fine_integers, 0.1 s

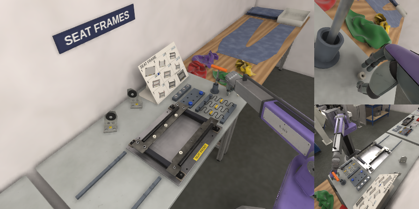R 616 -563 28, 0 0 -100, 15 -99 0, 32, tips 15 24 122, 24 71 123, 7 71 123, -9 31 78, -18 32 70. Base. Camera 271 643 999, 48 -56 -68, -79 -62 -4
61581,-56257,2777,-31293,-2343,24,3196,1478,2407,12201,2413,7091,12337,658,7115,12350,-899,3140,7828,-1817,3223,6989,0,0,0

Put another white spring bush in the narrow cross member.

61629,-56205,1872,-31297,-2338,23,3215,1490,2386,12203,2417,7094,12337,661,7119,12347,-906,3124,7761,-1769,3272,7070,-18,-1,0
